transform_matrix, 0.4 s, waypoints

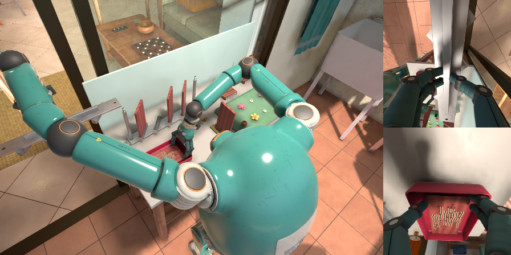R 355 73 856, -2 32 -95, -99 -14 -3, 80, tips 0 -47 147, 12 49 148, -12 52 148. L 525 469 1126, -11 -14 -98, 99 3 -12, 6, tips 0 11 145, 12 -12 146, -12 -12 147. Base. Camera -167 390 1746, 52 -38 -77, -54 -84 5
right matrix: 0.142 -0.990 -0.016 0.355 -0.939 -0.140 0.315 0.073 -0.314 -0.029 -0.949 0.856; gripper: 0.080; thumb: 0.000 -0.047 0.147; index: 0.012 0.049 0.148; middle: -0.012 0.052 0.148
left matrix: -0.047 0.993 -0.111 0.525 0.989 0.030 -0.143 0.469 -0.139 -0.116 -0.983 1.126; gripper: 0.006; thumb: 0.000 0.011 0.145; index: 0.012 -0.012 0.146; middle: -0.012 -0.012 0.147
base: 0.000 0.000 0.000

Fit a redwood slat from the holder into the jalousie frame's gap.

right matrix: -0.042 -0.999 0.009 0.354 -0.957 0.043 0.288 0.065 -0.288 0.003 -0.958 0.921; gripper: 0.065; thumb: 0.000 -0.039 0.145; index: 0.012 0.040 0.147; middle: -0.012 0.042 0.147
left matrix: -0.046 0.993 -0.110 0.524 0.989 0.030 -0.143 0.468 -0.139 -0.116 -0.984 1.128; gripper: 0.000; thumb: 0.000 -0.020 0.126; index: 0.012 0.012 0.133; middle: -0.012 0.018 0.130
